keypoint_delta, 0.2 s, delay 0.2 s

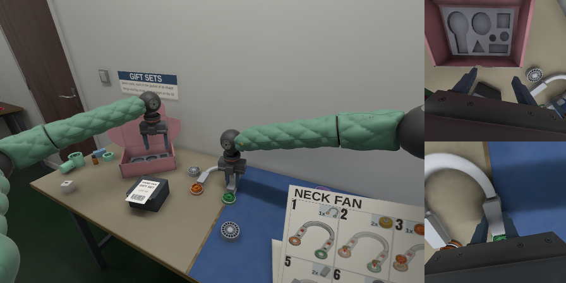R 89 521 606, 7 100 -3, 93 -8 -36, 30. L -256 404 726, 0 100 0, 100 0 8, 76. Base. Camera 551, 0 46 89, 100 0 0

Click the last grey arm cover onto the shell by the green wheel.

R507501497522498493466504515 L500500500 B500500500
